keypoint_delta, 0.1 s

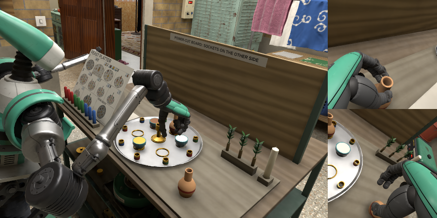R 55 412 665, 0 100 0, 86 0 51, 36, tips 15 21 124, 23 72 125, 6 73 125, -10 40 66, -22 39 59. L -243 521 1382, 30 64 -71, -92 0 -39, 22, tips 15 -28 124, 24 -65 126, 7 -65 125, -10 -40 66, -21 -39 60. Base. Camera 620, 3 45 89, 100 -7 0

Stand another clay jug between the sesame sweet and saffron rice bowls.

R500500500504500502496500498t500500500i500499500m499499500r500500499l500500500 L500499500515502507485502495t500501500i500501500m500505500r500500500l500500500 B500500500
